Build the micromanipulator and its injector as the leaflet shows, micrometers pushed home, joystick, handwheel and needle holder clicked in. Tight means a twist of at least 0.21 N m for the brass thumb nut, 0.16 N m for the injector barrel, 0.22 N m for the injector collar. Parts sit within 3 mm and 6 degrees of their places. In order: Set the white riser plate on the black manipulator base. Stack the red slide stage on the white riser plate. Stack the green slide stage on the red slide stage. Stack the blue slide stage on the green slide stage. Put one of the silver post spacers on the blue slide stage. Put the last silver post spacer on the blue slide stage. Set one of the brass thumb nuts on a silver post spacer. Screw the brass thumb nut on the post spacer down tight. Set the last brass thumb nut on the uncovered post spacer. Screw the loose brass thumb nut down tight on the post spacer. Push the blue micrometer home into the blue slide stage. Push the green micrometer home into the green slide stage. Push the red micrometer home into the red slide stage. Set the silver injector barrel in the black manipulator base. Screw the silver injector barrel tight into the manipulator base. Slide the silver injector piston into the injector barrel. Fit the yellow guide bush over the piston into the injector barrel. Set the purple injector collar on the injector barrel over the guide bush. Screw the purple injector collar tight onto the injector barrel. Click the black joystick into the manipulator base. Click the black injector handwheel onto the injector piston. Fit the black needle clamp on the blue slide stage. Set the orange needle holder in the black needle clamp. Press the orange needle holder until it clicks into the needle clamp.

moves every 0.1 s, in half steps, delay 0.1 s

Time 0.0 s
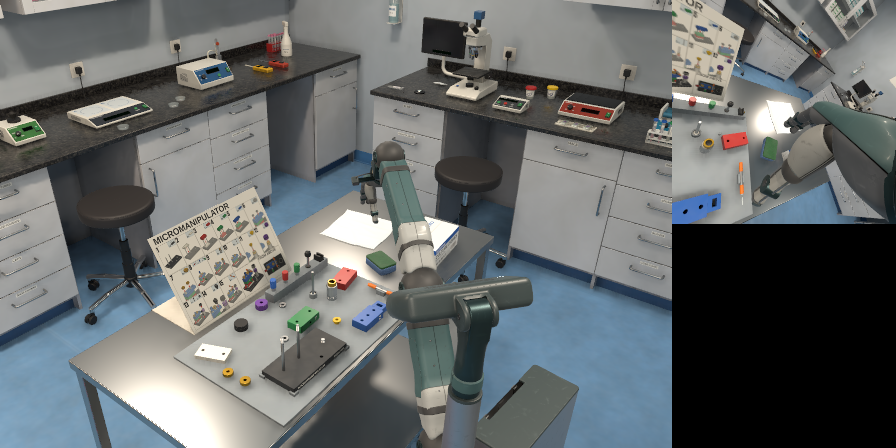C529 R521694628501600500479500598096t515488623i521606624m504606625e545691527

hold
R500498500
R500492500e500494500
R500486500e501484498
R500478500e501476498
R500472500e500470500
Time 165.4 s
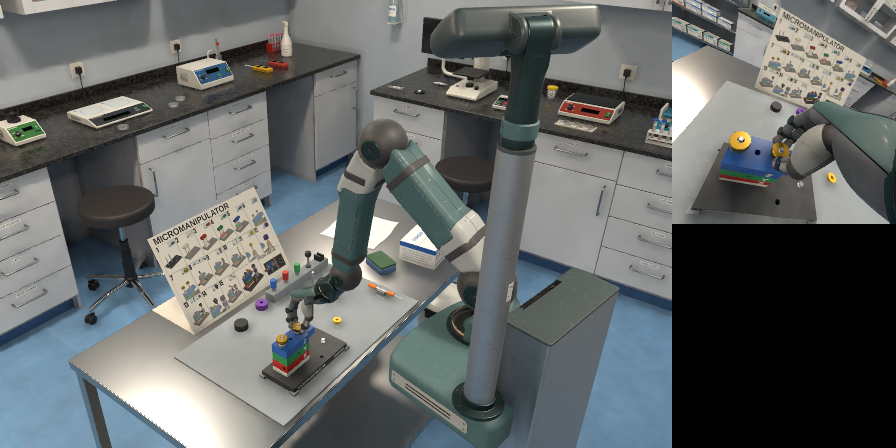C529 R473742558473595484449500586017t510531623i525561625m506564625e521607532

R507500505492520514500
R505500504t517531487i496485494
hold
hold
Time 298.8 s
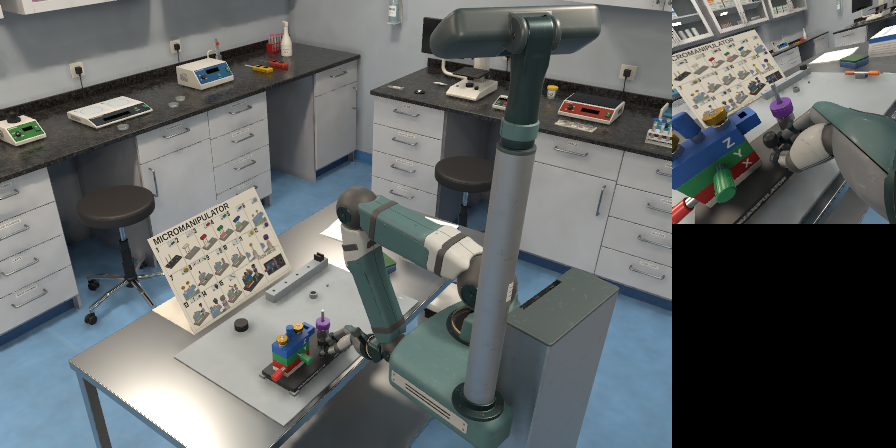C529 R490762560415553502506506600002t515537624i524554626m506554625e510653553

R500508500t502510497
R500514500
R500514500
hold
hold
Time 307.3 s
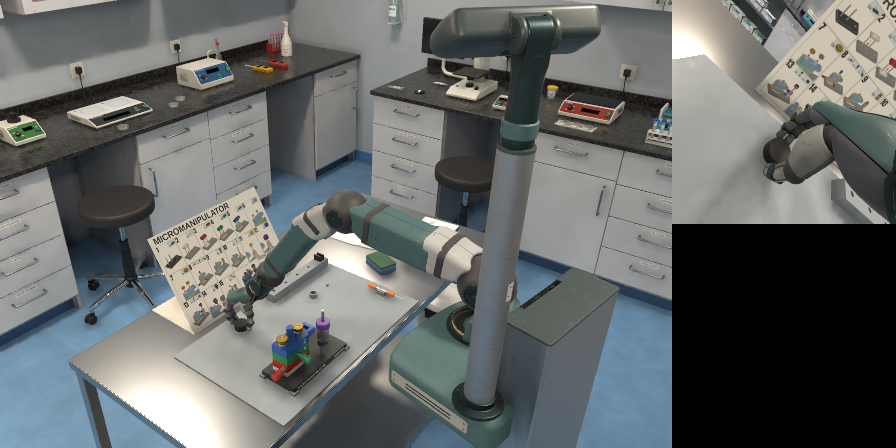C529 R430768595500600500420500560040t516519624i524573626m506574625e504651545

Rt500504500i500493500m500495500
Rt499500500i500498500m500495500
Rt500503499i500497499m500499499
Rt500508499i499496499m500498499
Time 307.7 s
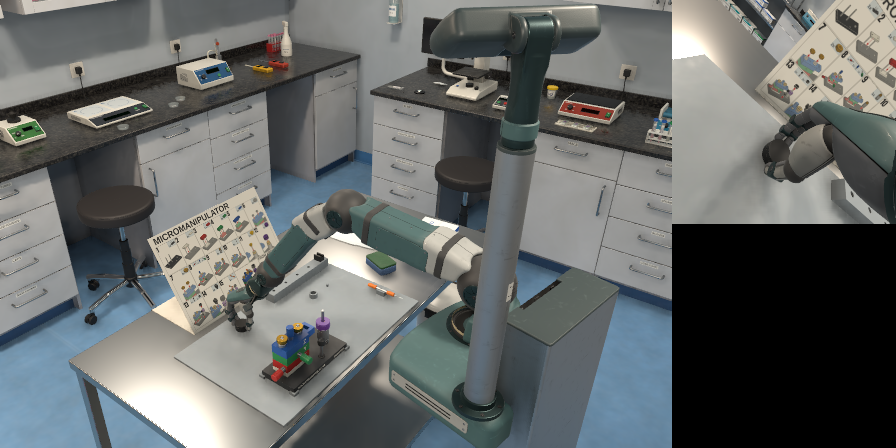C529 R430768595500600500420500560035t515519625i524569626m506569626e504651545

Rt501513497i499494498m500497498
hold
R503496499t501512498i499493499m500495499
R510476498i499493499
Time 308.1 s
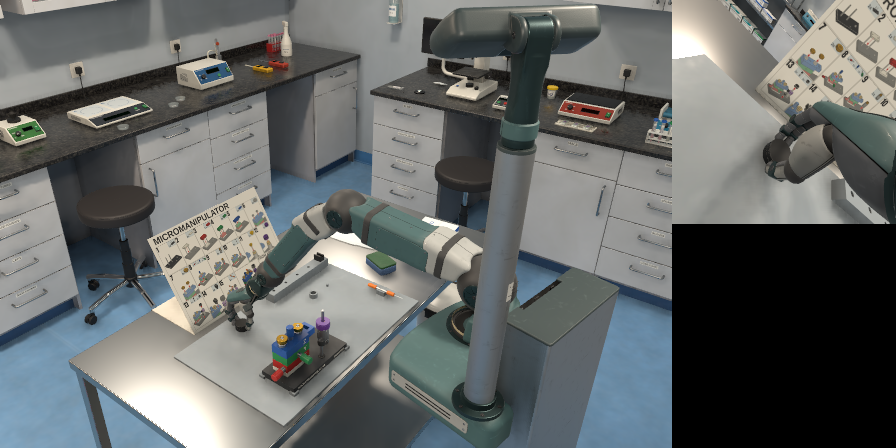C529 R430768595500600500420500560033t515521624i524569626m507570625e504651545

R522452494500502500500
R553432483500504500500
R584426470500506500500
R607424463500506500500
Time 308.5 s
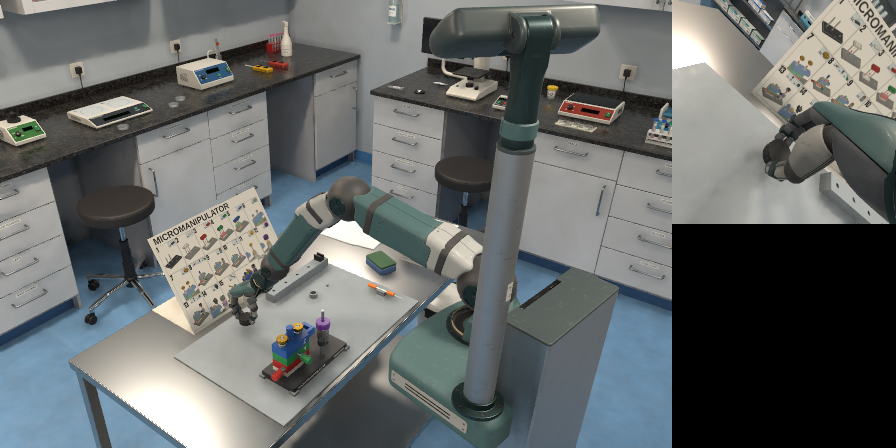C529 R440756592499600500421499562033t515521624i524568626m507570626e508634543

R615426460499508497500
R619430461499508497500
R619434459499508497500
R623438461499510497500
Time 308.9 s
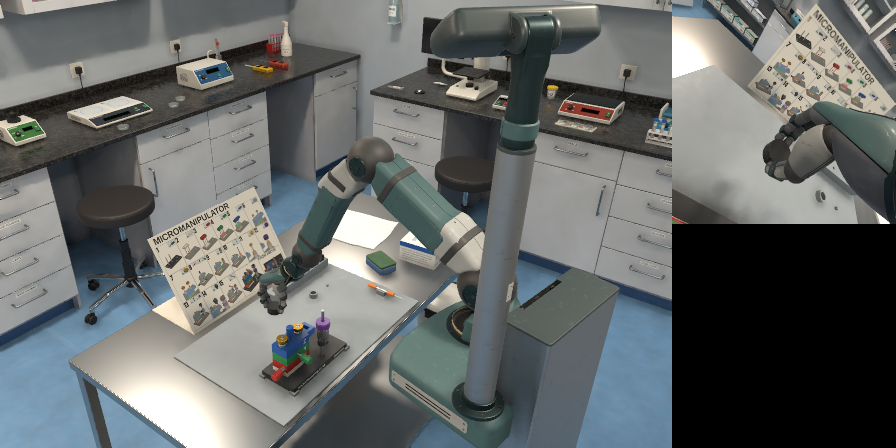C529 R461743584499600501424499565033t515521624i524568626m507570626e521612539

R621442460499512497500
R611458464498512499500
R590478471499510497500
R555498484t502512498
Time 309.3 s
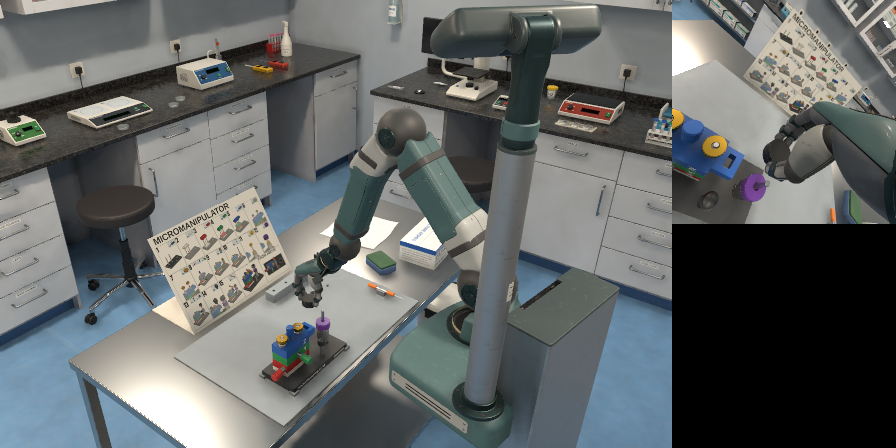C529 R485733576499600500430499571033t515521624i524568626m507570626e533599533

R521510496
R504512502
R499508502
R500506500
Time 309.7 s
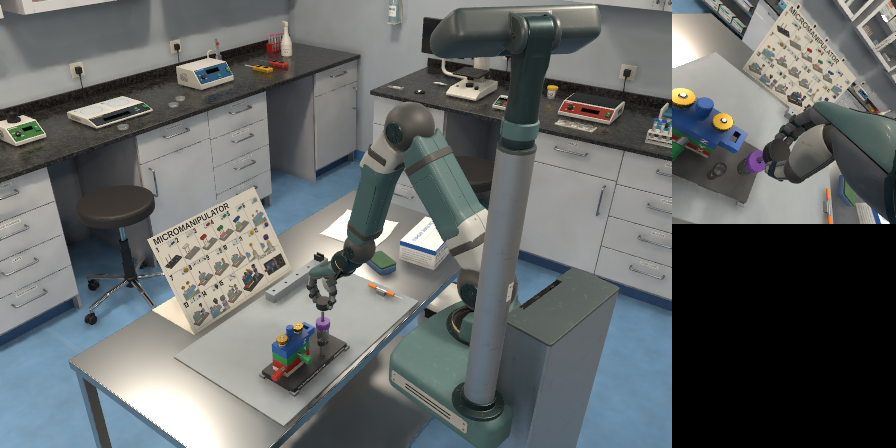C529 R489734575500600500431500572033t515521624i524569626m507570626e533599534

hold
hold
hold
R499508502499502502500
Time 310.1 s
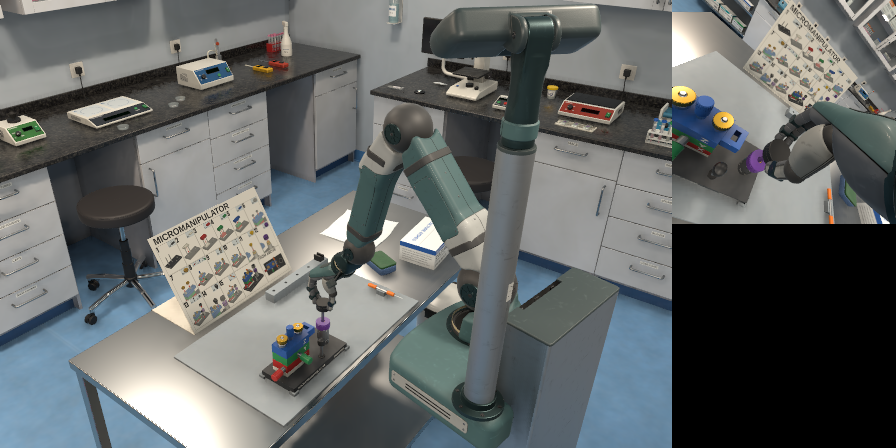C529 R489735574500600500431500572033t515521624i524569626m507570626e533599534

R497518503499504502500
R497520503
R497516501
R500506500500500500500
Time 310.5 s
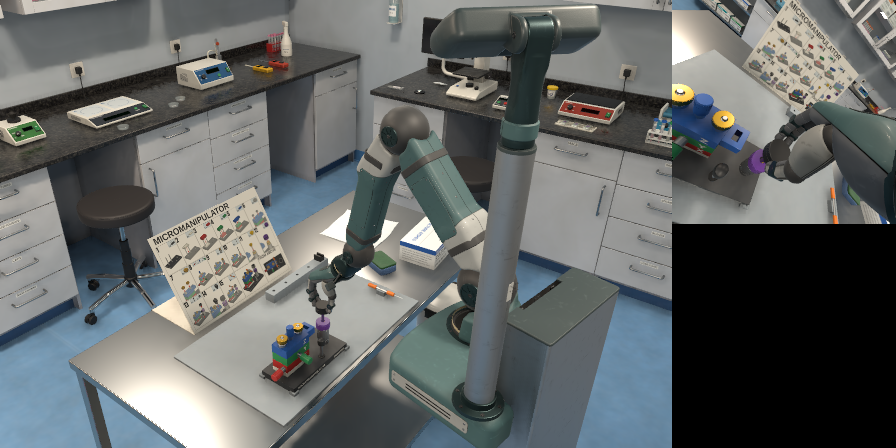C529 R488738575499600499432500573033t515521624i524569626m507570626e531602536

hold
R500500500
hold
hold
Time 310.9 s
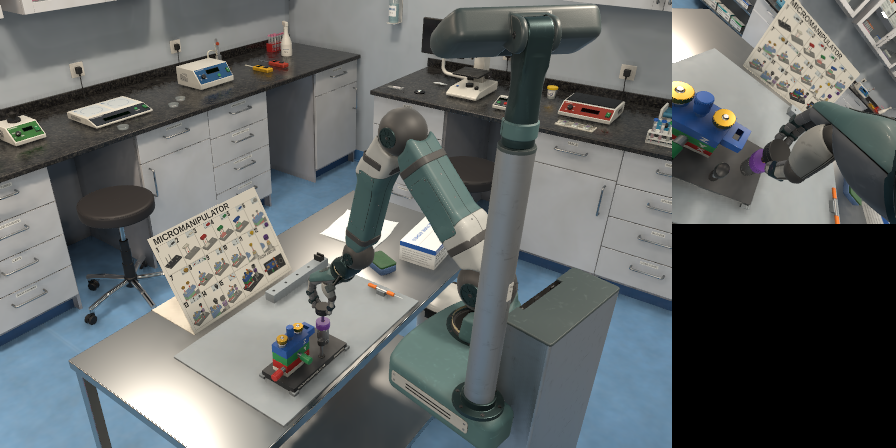C529 R488738575499600499432500573033t515521624i524569626m507570626e531602536

hold
R500506500t503520496i499489497m499491497
R500514500t504531490i498483494m499485494
R500518500t504534488i498481494m499484493
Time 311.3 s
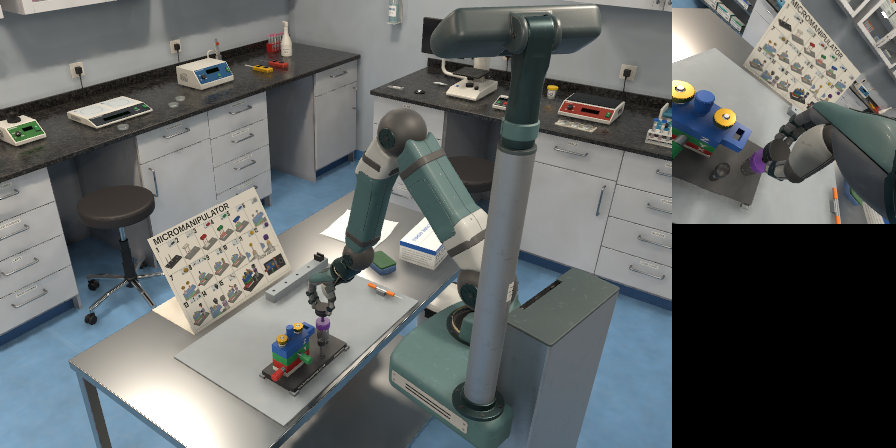C529 R488740575499600499432500573032t516522624i524568626m506569625e530603537

R501518498t504535488m500484494
R503522499
R500526500
R503522499t502533489
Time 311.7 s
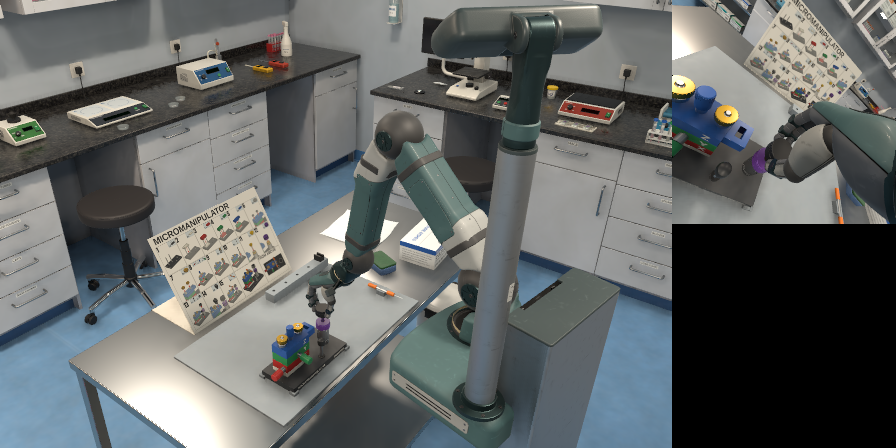C529 R488741575499600500432499573028t517523624i525565625m507568624e529605538

hold
R503520499
hold
R503516499t501526492i497488496m499489496
R503498499t500509498i499496499m500496499
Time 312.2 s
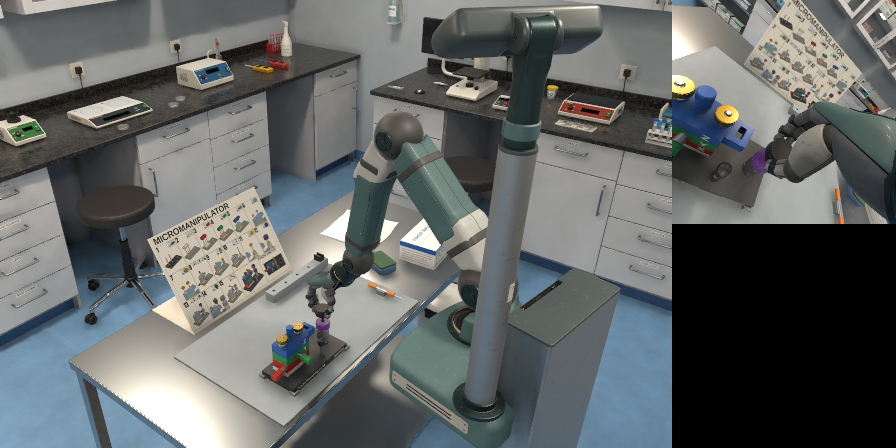C529 R488741575498600500432499573028t517523624i525565625m507568624e529605538

R503478499t500499500i500501500m500501500
R503460499t500497500i501503500m501503500
R503452499t500496500i500504500m500504500
R500468500t499490500i500514500m500512501
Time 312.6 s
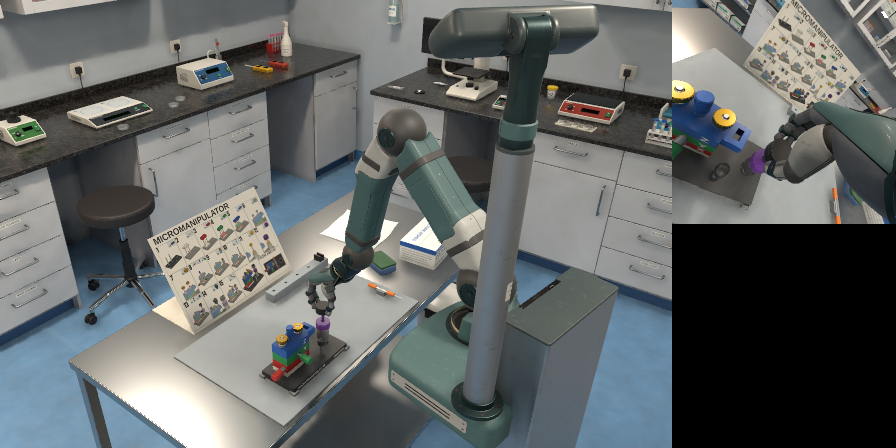C529 R489735575499600499432500573036t517519624i525569625m507571624e533600534

Ri499513500m500511501
Rt499496500i499508500m500506501
Rm500501500
hold
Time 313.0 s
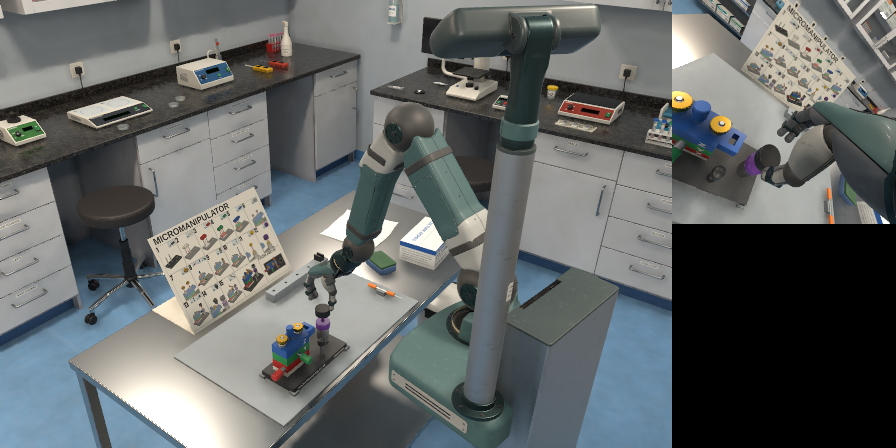C529 R488733575499600499432500573053t516512624i524581625m507581625e534599533

Ri499501500m500499500
R500500500t499495501i498507501m499489496
Rt499486501i495515501m498474482
Rt500480499i495521499m499467463
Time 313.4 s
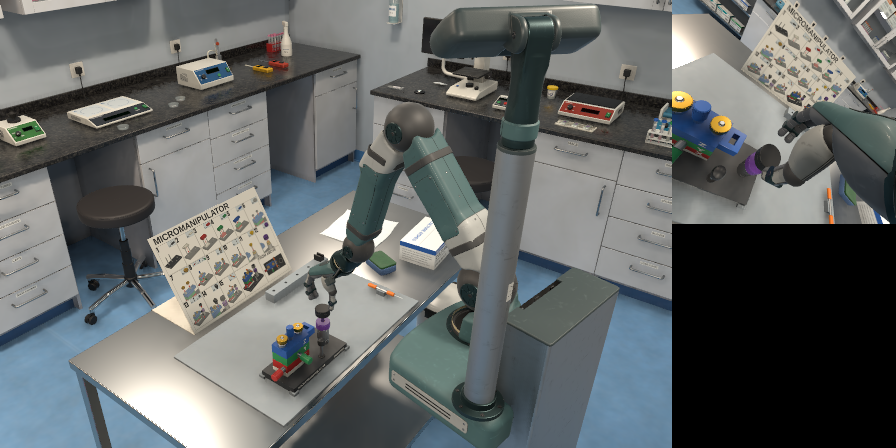C529 R488733575499600499432500573056t515507625i522588626m505567619e534599533

Rt500481498i494515498m501476460
Ri495510498m501490470
hold
Ri499502499m500499494
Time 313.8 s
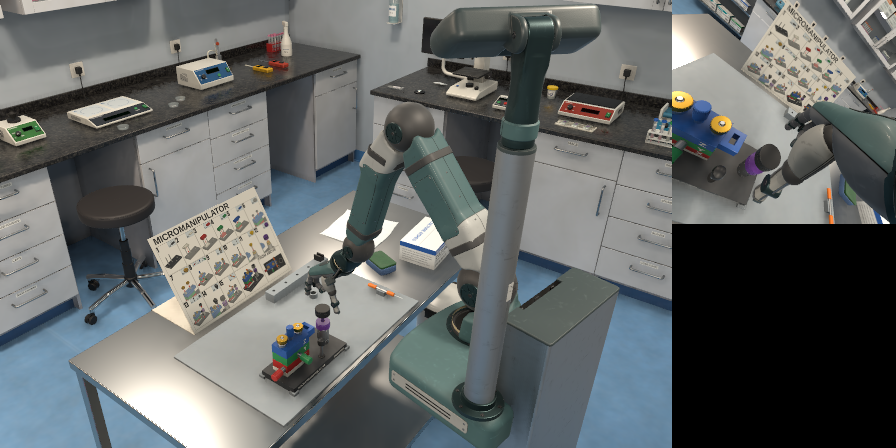C529 R488733575499600499432500573071t515488623i515605624m506544577e534599533

Rm500500497
R500498511t500515501i500490501
R498494536505500498500t500516501i500487501
R495494568510498498500t500514500i500488500
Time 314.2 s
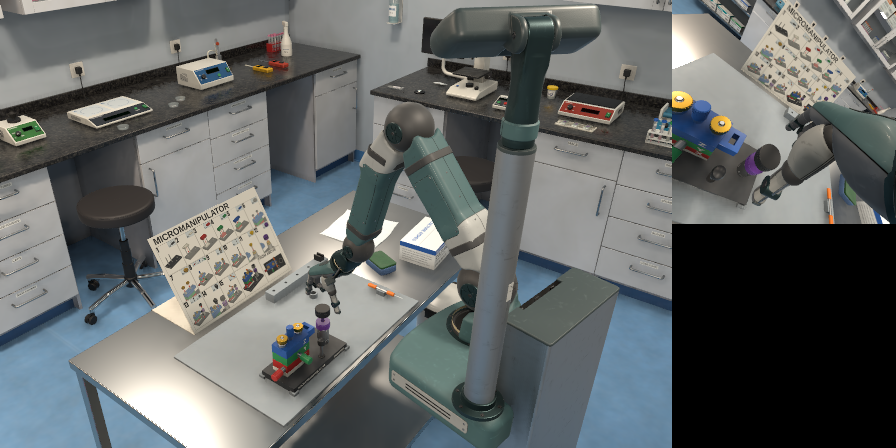C529 R488733578500600501432499573054t515500625i515594626m506544574e534599534

R494500602515498495500t500511500i500490500
R494510623517498496500t500514500i500489500
R493516634518498494500t500513500i500488500
R494518637516498494500t500505500i500490500
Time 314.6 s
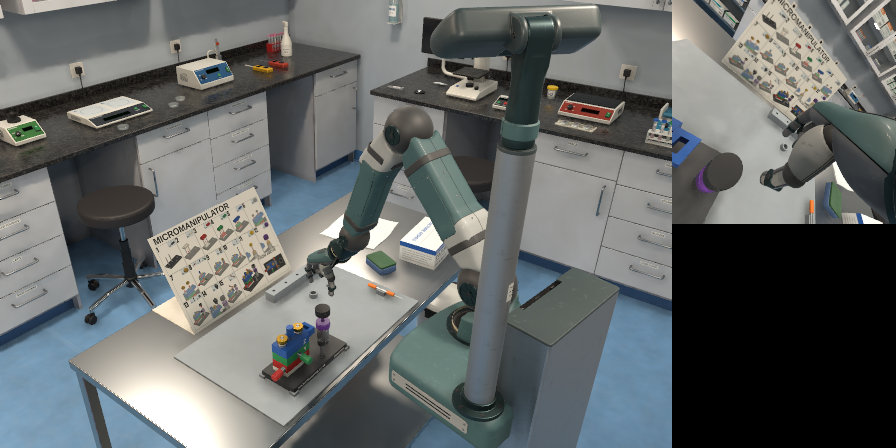C529 R487734602503599511430494572032t515515624i515580626m506544574e534606544

R494520637516498494500t500502500i500495500
R495524635516496494500t500502500i500497500
R495526635518496494500
R493526634518496493500t500503499i500494499
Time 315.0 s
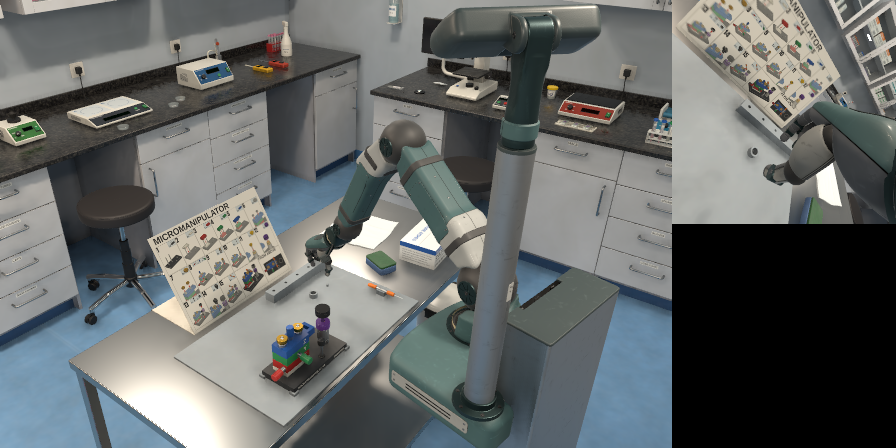C529 R486738626508598520429491570027t515517624i515575626m506544574e533620556

R493528634517494492500t500501500i500499500
R493530634517494492500i500501500
R494534632517494490500
R492538621519492491500
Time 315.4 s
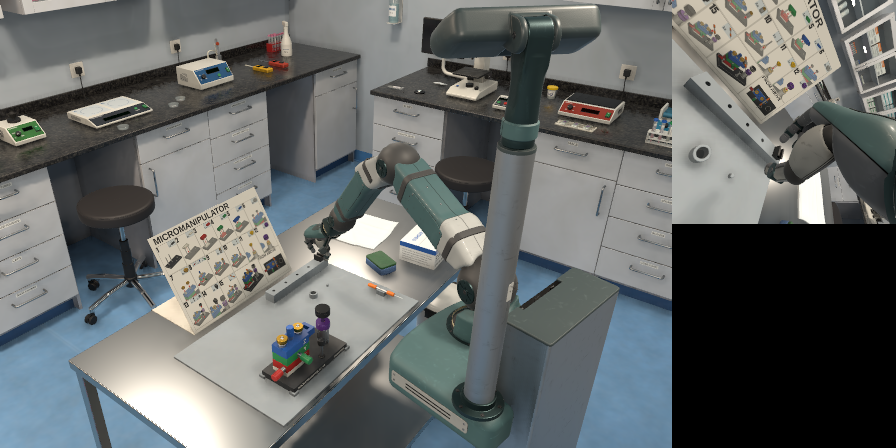C529 R484744655513594530425489566025t515519624i515574625m506544574e533640567

R493540604517492492500
R495538574514494493500
R498530536
R500522511
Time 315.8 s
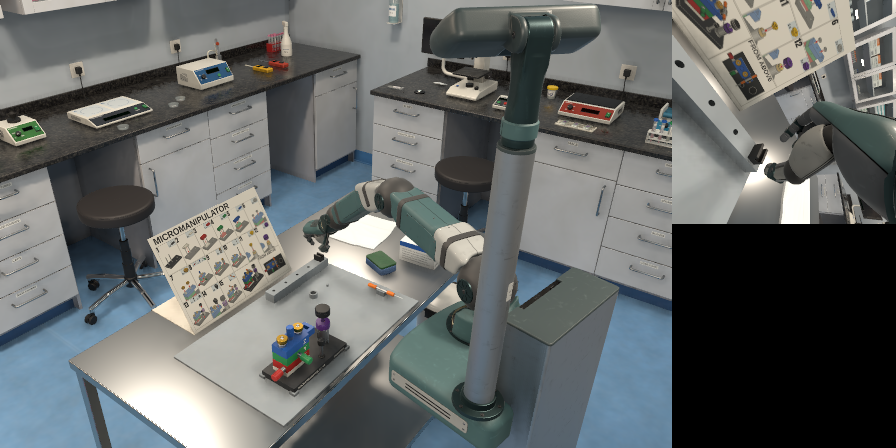C529 R484753674517590540421488561026t515519624i515575625m506544574e533661571

R500512500
R498508499
R498504499
hold
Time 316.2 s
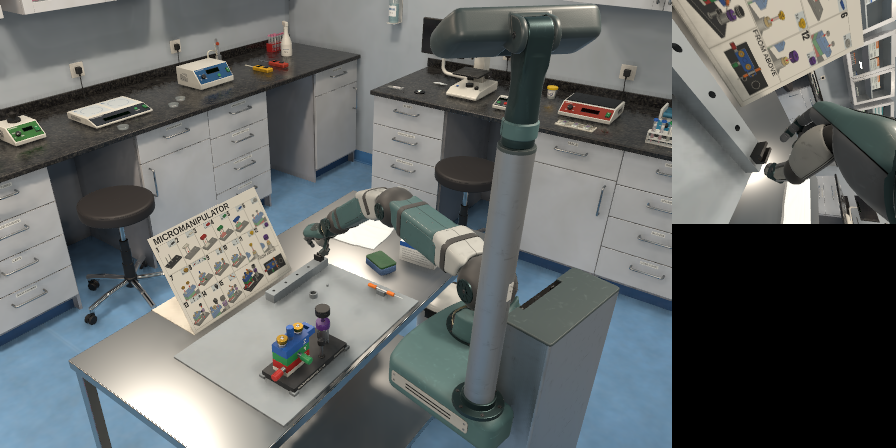C529 R483755674516590540421487561026t515519624i515575625m506544574e533663571

hold
R501514498
R499526497502500501500
R498530499
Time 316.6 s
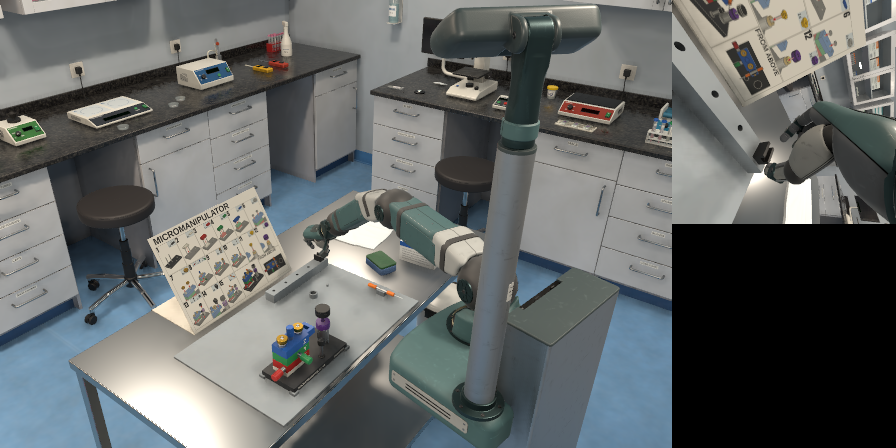C529 R483758674516590541421486560026t515519624i515575625m506544574e533665571

R498524499
hold
R500504500
hold
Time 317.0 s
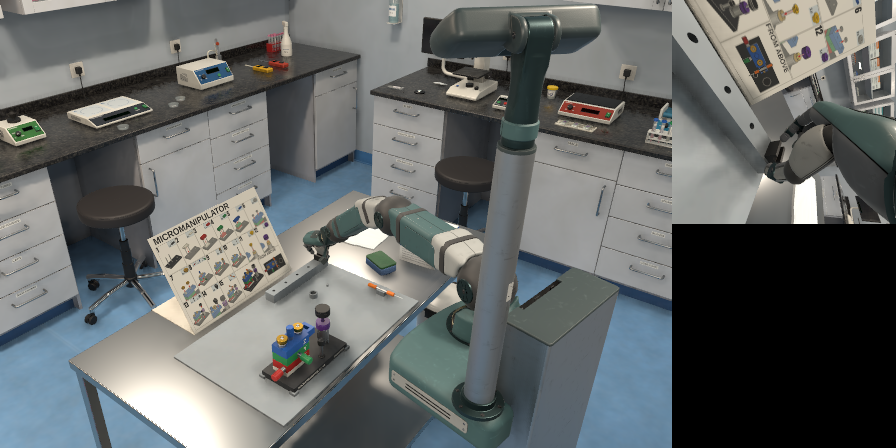C529 R483761674516590541421486560026t515519624i515575625m506544574e533668571

hold
Rt500505500i500495500
hold
Rt500505500i500495500
Rt500504500i500495500
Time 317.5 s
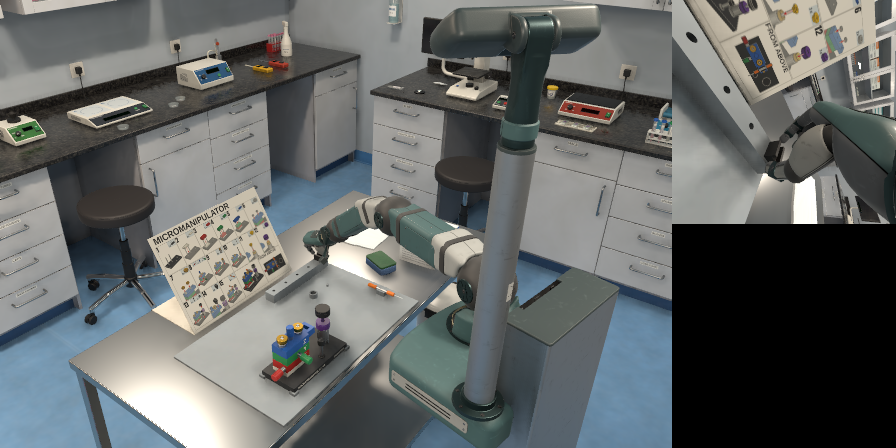C529 R483761674516590541421486560020t515523624i516571625m506544574e533669571

Rt500504500i500495500
Rt500504500i500495500
Rt500504500i500495500
Rt500501500i499499500
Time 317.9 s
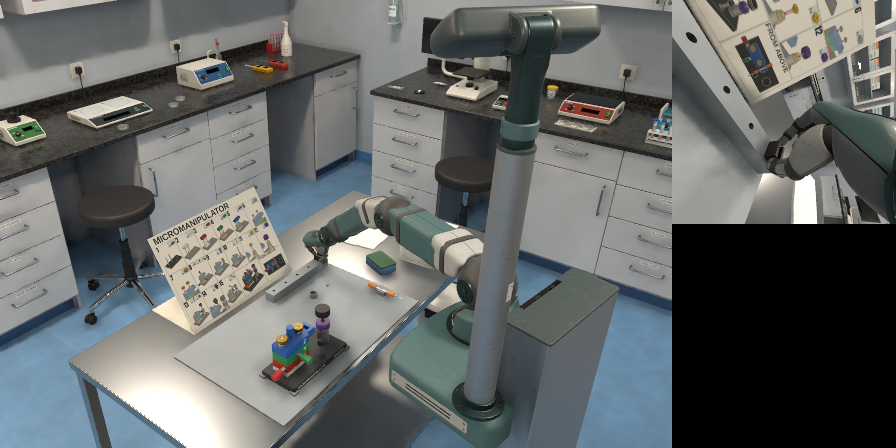C529 R483761674516590541421486560013t515527625i516566626m506544574e533669571

Rt500503499i500496499
Rt501506498i501493498m500500497
hold
R500490500t501508498i501492498m500500497
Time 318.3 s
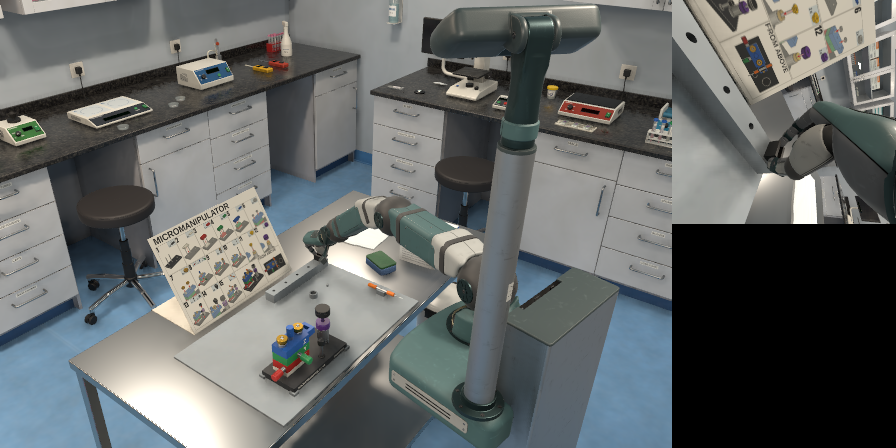C529 R483761674516590541421486560012t515528624i516565625m506544572e533669571

R501480498m500500497
Rt500507499m500500497
R499494497m500500497
R493500495497500501500
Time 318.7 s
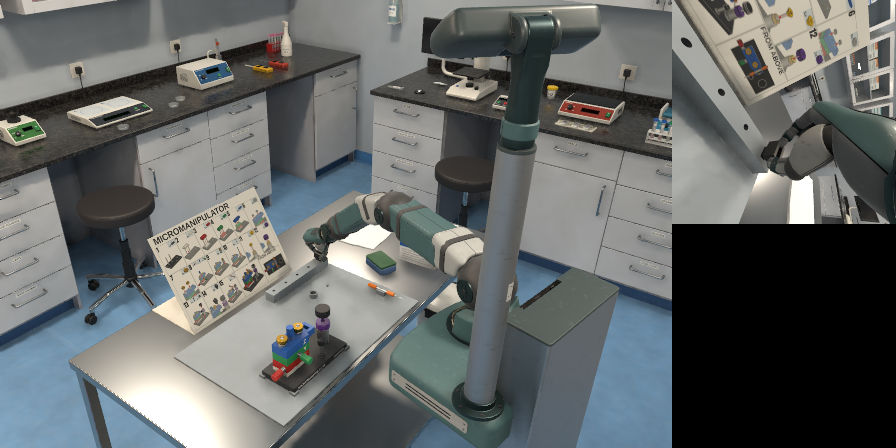C529 R483758674516590541421486560011t515528624i516564625m506544568e533665571

R489500489m500500497
R489502485497500501500
R489502485497500501500t502508498m500500497
R491500490m500501498
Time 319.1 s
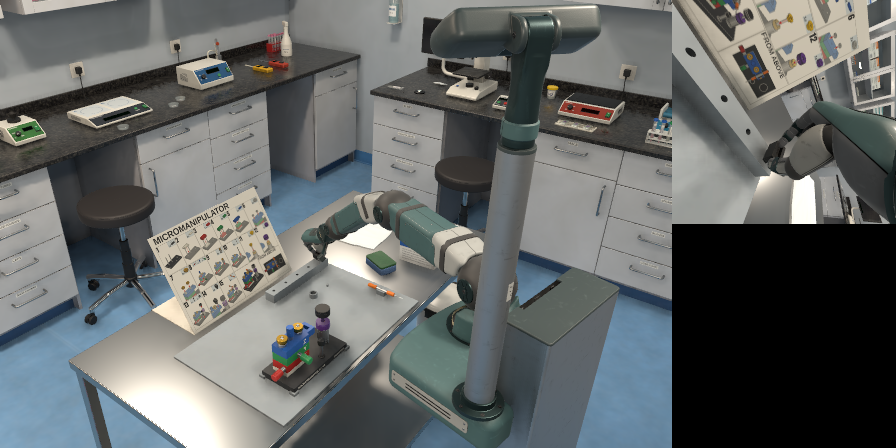C529 R482758671515590540422486561011t514528624i516563625m506544566e532664570

R494496493m500501498
R497478492499500502500
R498460484
R499452450496502505500
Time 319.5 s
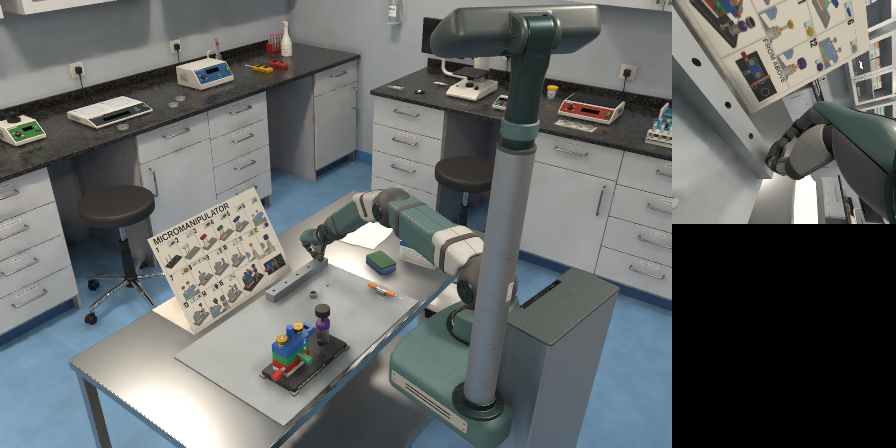C529 R481754669514591539422486561011t515529624i516563625m506545563e532658570

R500452413490504509500
R499450384487504510500
R500454372488502508500
R500458367488502508500
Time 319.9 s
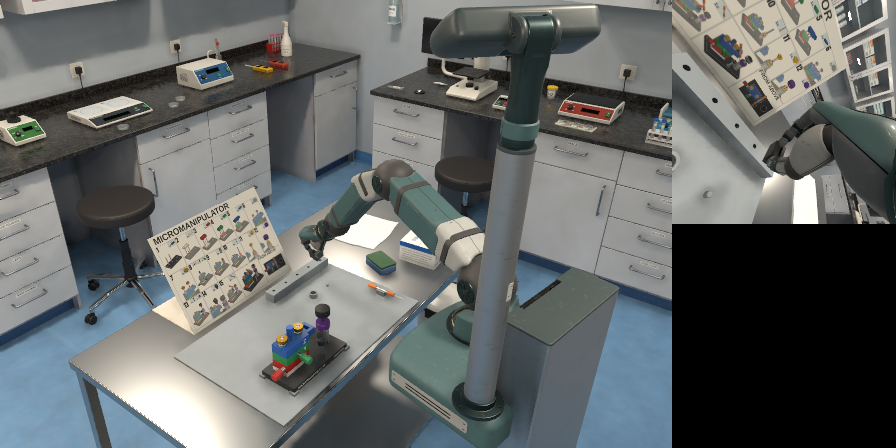C529 R480745651510594534424485563011t515529624i516563625m506545563e531634563

R500462367488500508500
R498464367486500507500
R499466365486498507500
R497468364486498507500
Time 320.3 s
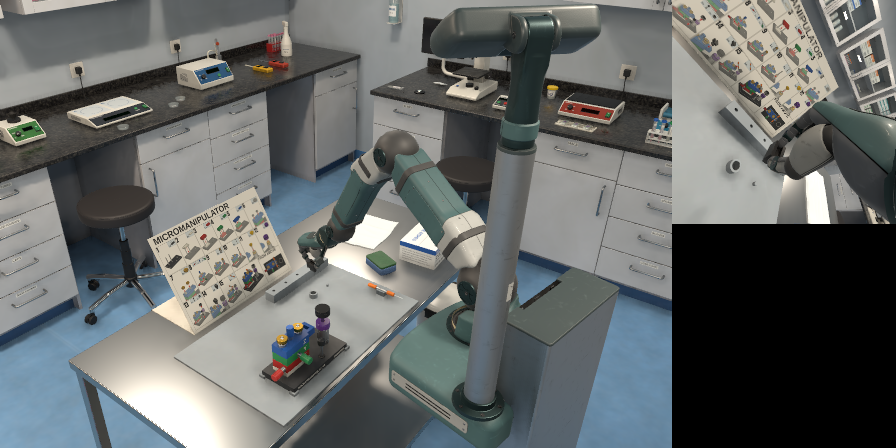C529 R480737619503597526425485564010t515529624i516563625m506545563e530615551

R497470364487496505500
R497474364487496505500
R496478361487494505500
R496482360485494505500
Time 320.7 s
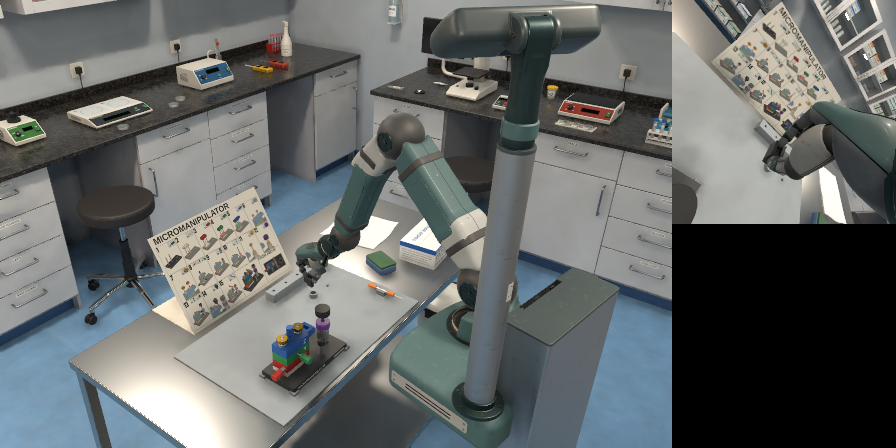C529 R479731595498598519424487563011t515529624i516563625m506545563e531603538

R495490363485494505500
R494508380485494505500
R494524406488496503500
R495528446
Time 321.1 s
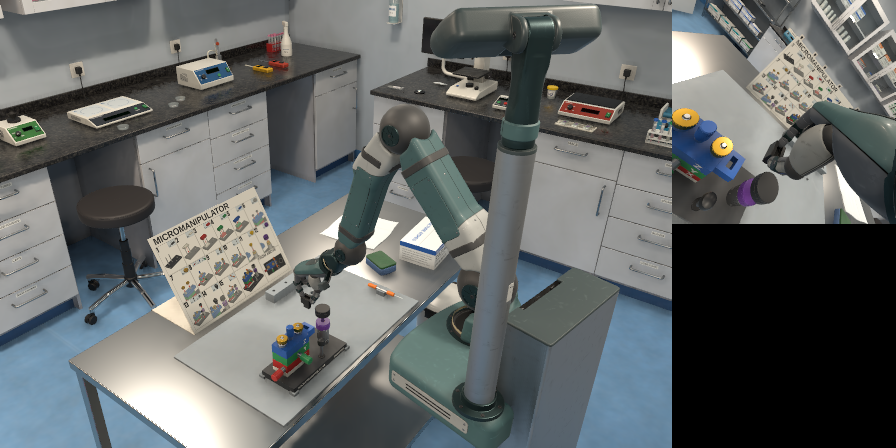C529 R479731569494599509421489561011t515529624i516563625m506545563e529599529

R496520479
R498512495
R499508497500500500500
R499506497
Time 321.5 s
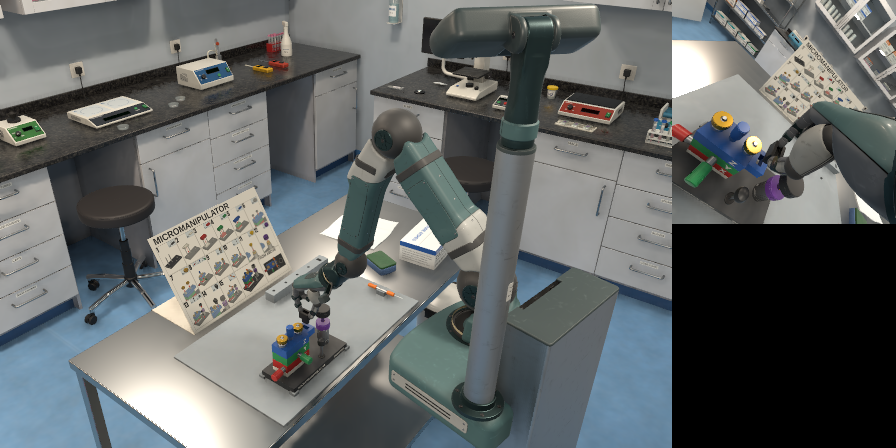C529 R478735564493600507421490561011t515529624i516563625m506545563e527601530

hold
hold
R500500500500500500500
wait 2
R498510504497500497500
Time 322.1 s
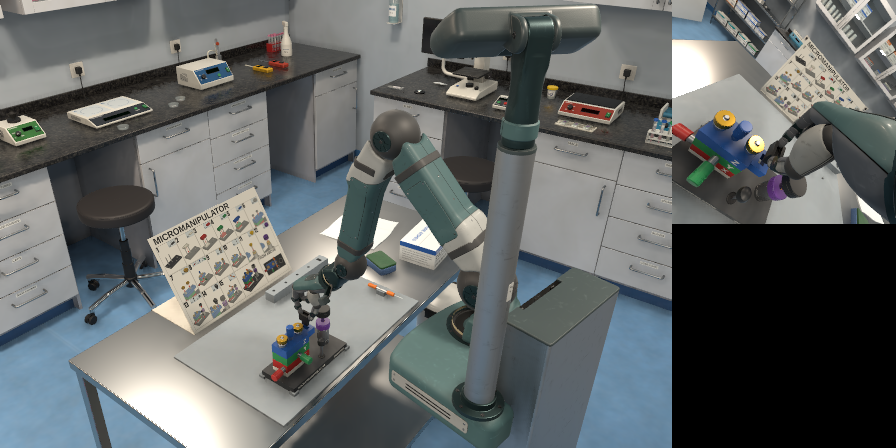C529 R478735564493600507421490560011t515529624i516563625m506545563e527601530

R497518503496498494500
R497520503
R499514502
R502510501
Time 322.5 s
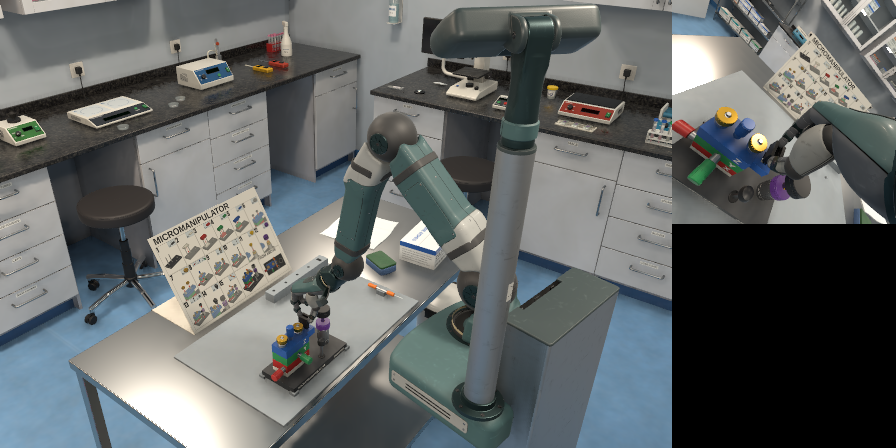C529 R477738564496600506420493560011t515528624i516563625m506545563e525603531

R500510500
hold
Rt500506499i500495499m500500501
R500508500
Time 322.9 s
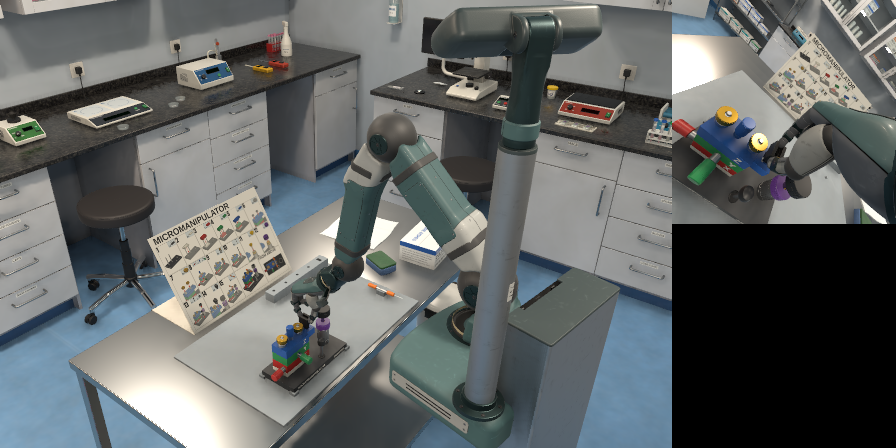C529 R478738564496600506420493560011t515528624i515562625m506545563e525603531

R500502500
R500498500
R497498501
R496500500t501507498i501493498
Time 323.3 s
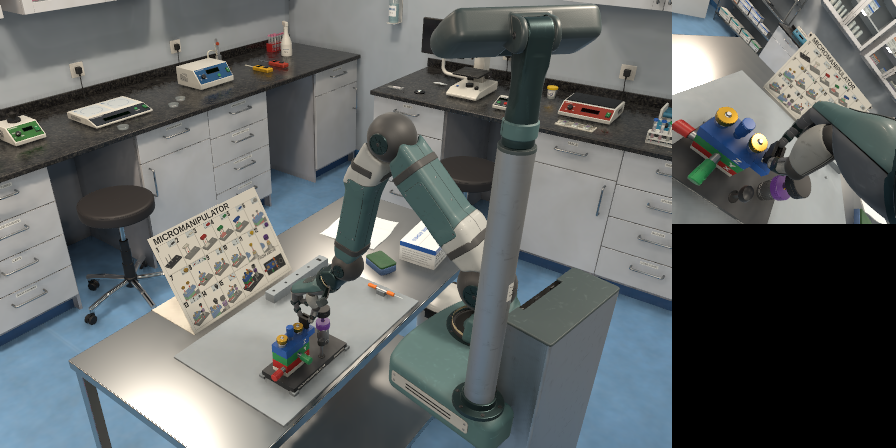C529 R477738564496600505420493560011t515528624i515563625m506545564e525603531

R499502502
R505504504
R508504501500500500500
R506504496m500500499
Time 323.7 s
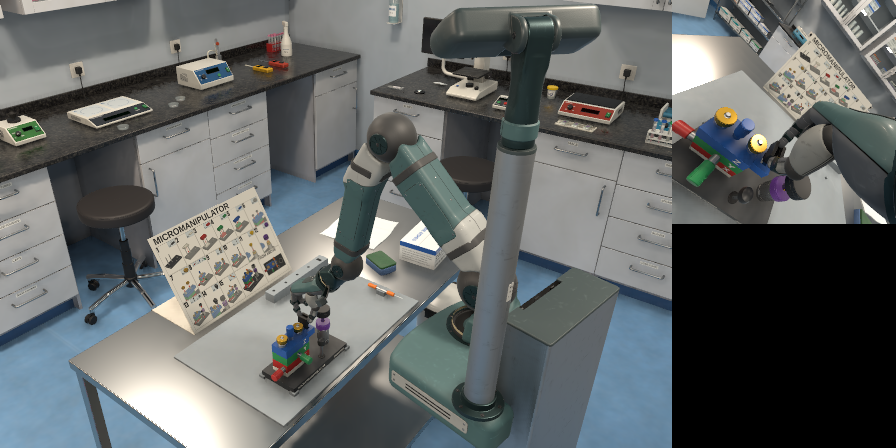C529 R477738565496600506420493560011t515528624i515563625m506545564e525603531

R502506494
R498506495
R496506498498500499500
R495508502
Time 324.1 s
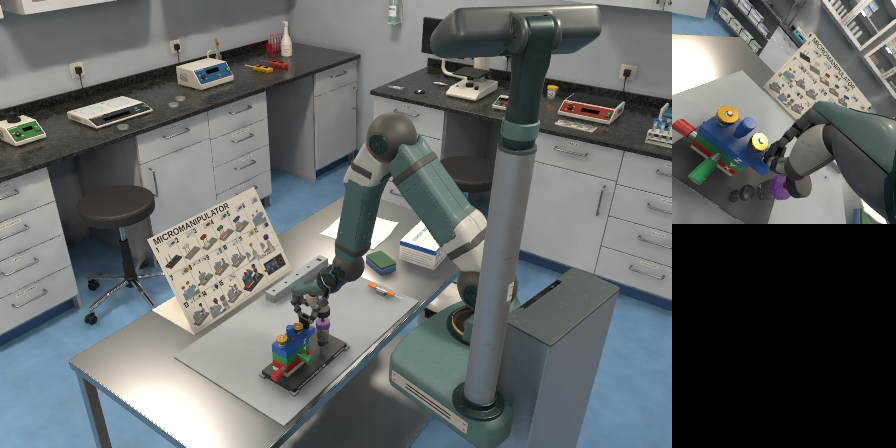C529 R477738564496600506420493560011t515528624i515562625m506545563e525603531

R498508504
R502508501t501507499i501496499
hold
Rm500500502
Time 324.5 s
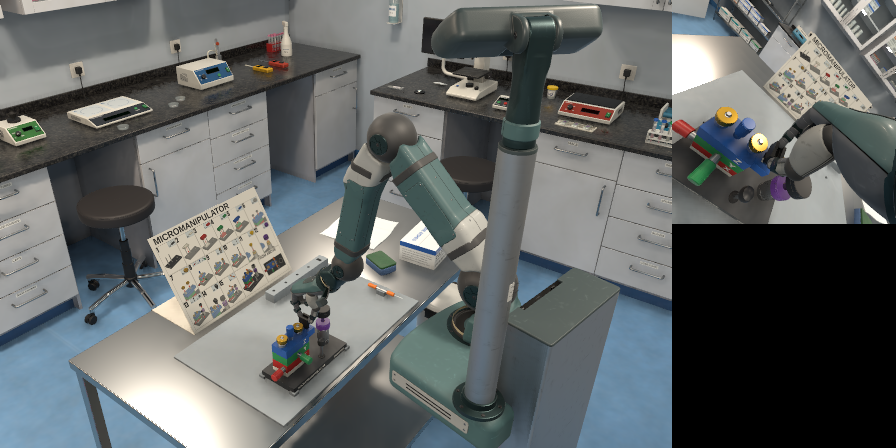C529 R478738564496600505420493560011t515527624i516562624m506545563e525603531

R500508500
hold
hold
R501502498
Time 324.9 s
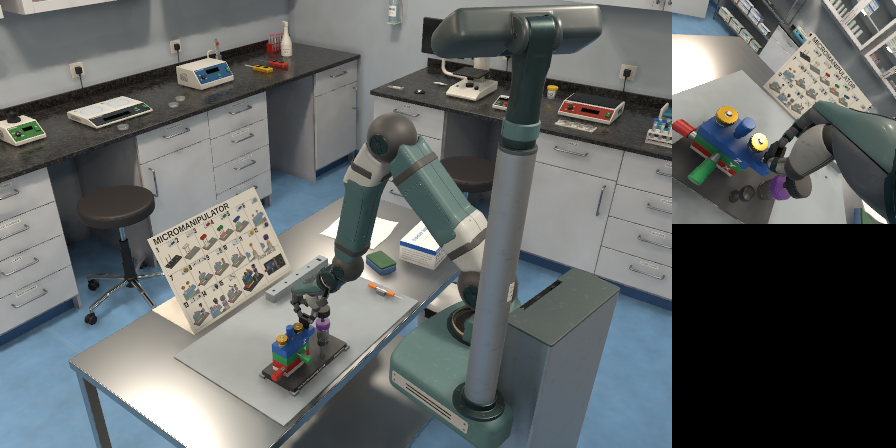C529 R478738564496600505420493560011t515528624i516562624m506545565e525603531

R501498498
R502498496
R502500494t501507499i501493499
R503502499
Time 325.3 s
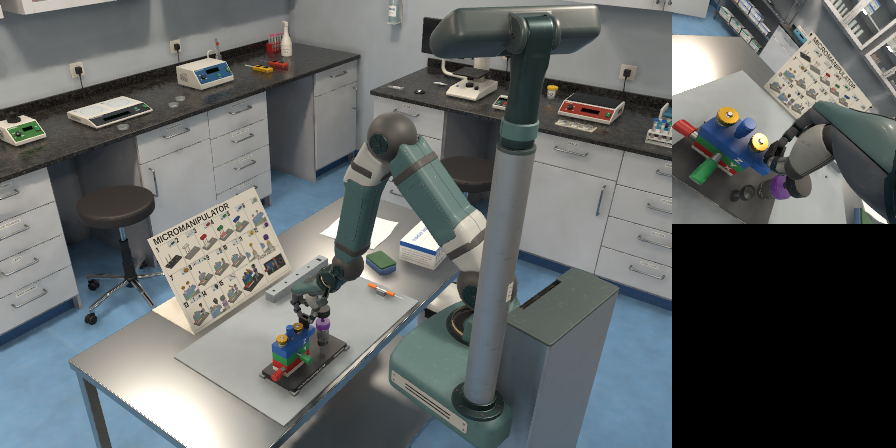C529 R478738564496600505420494560010t515529624i516563625m506545565e525603531

R502502505m500500499
R500502506
R496502505
R494502500
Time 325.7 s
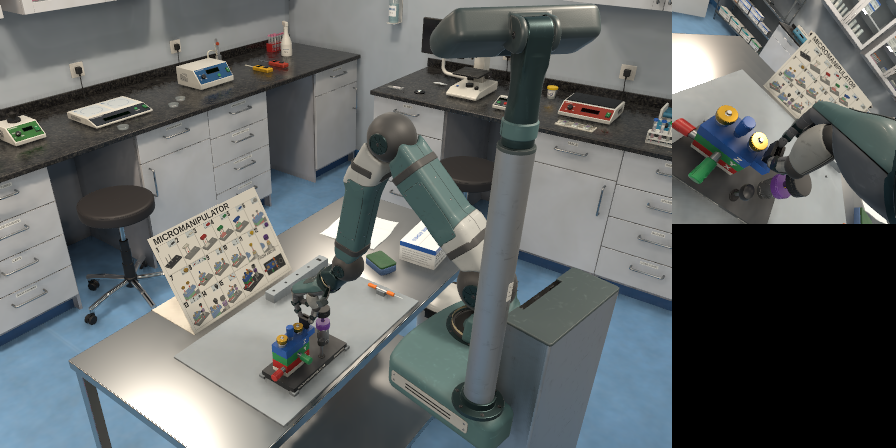C529 R478738564496600505420494560010t516528624i516563625m506545564e525603531

R493502495
R500502494
R504502495
R504504500t500506498i500495498m500500499
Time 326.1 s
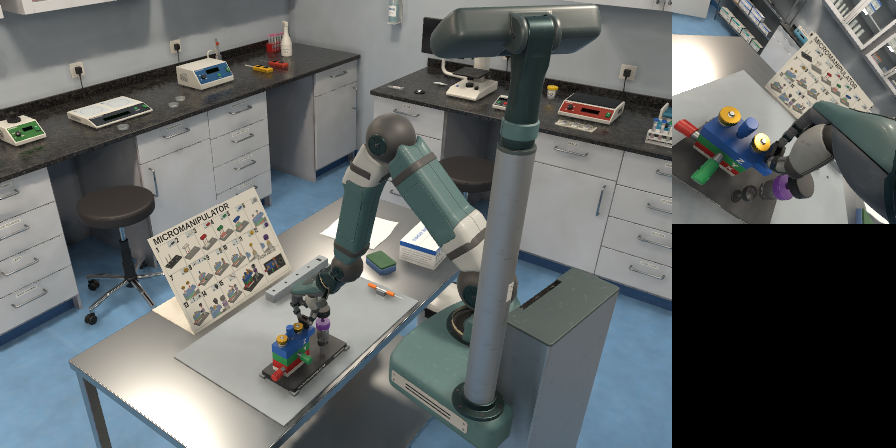C529 R478739563496600505420494560010t515528625i516563625m506545564e525603531

R501504503
R498502504m500500501
R499500502t500504499i501496499
Rt500503500i500497500m500500502
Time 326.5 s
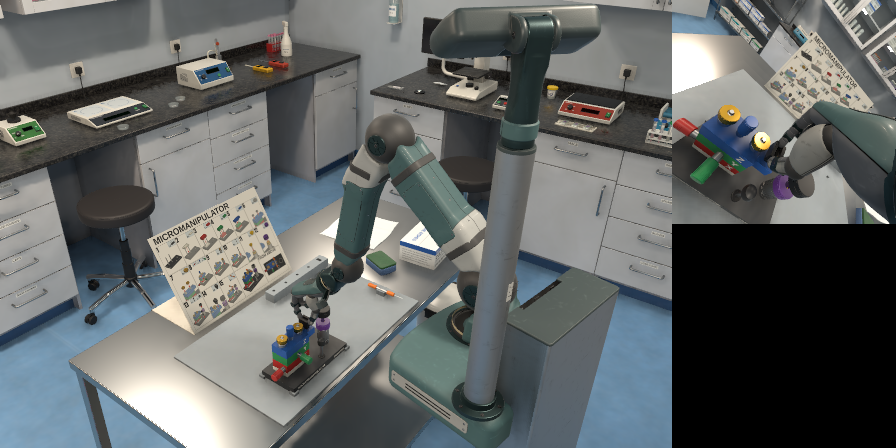C529 R478739564496600505420494560011t515528624i515563625m506545564e524604532

Rm500499503
R500502500
R499510502i501496499m500500502
R500520504
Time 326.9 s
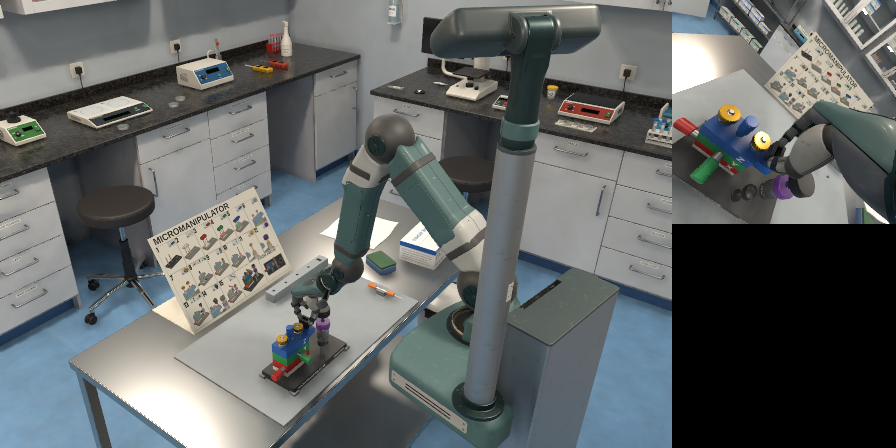C529 R478741564496600505420494560011t515528625i515563626m506544567e524605532

R500516504
hold
hold
R500504500i500497499
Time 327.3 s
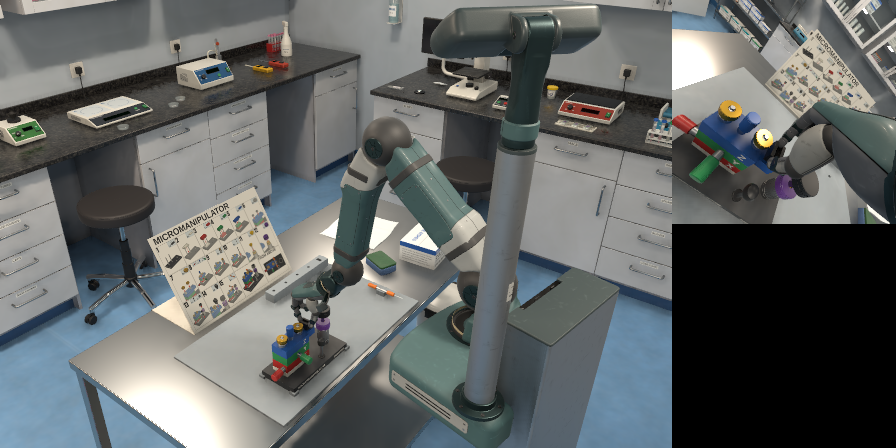C529 R478742564496600505420494560011t515528625i516564625m506544567e523606533

Rt500501500i500499500
Rt500499500i500501500
Rt500496500i500503500
Rt500494500i500505500
Rt500493500i500509500m500500502
Rt500496500
